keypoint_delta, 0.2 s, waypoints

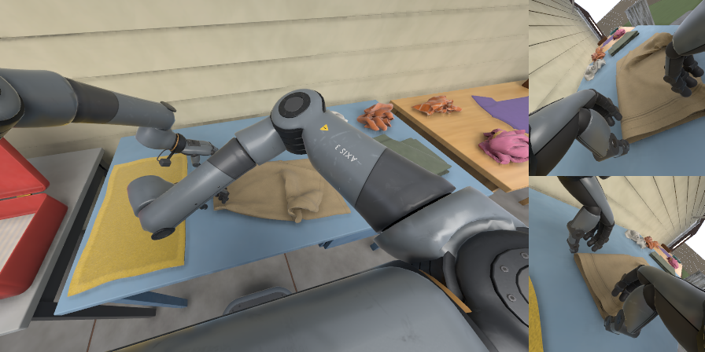R -178 515 303, 6 100 5, 71 -8 70, 38, tips 17 20 123, 26 73 125, 6 74 124, -15 74 121. L -209 511 451, 8 100 3, -90 9 -42, 36, tips 16 -20 124, 26 -73 125, 6 -73 124, -15 -73 121. Base. Head -14 52. Camera 1388, 0 78 62, 100 0 0

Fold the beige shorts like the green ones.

R500501500505500505494501495t500501500i500499500m500499500r500500500 L500500500496501498504500502t500500500i500500500m500500500r500500500 B500500500
